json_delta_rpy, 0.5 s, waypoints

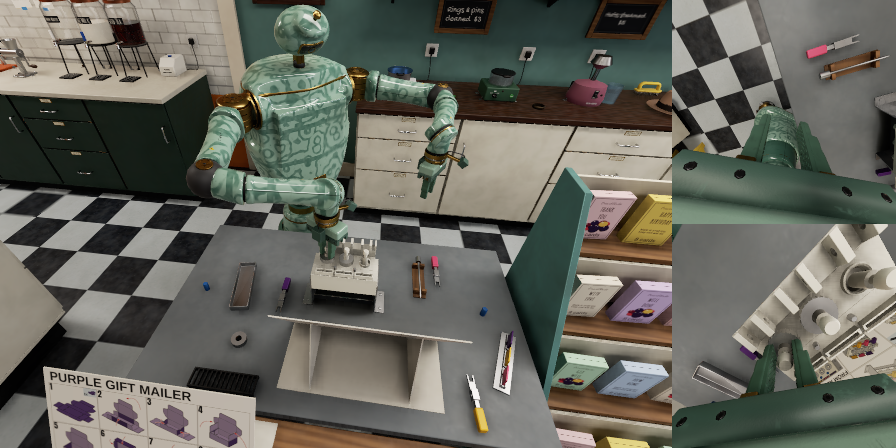R 473 -202 183, 0 0 -100, 97 24 0, 21. L 491 199 237, 0 -1 -100, 25 -97 0, 34. Base. Camera 1007 -582 858, -60 46 -66, 61 80 1

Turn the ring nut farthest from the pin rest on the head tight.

{"right": {"position": {"x": 0.7, "y": 0.4, "z": -3.6}, "rotation": {"roll": 0.0, "pitch": -0.2, "yaw": -49.0}}, "left": {"position": {"x": 0.0, "y": -0.1, "z": 0.0}}, "base": {"forward": 0.4, "left": -0.4, "turn_left": 0.0}}
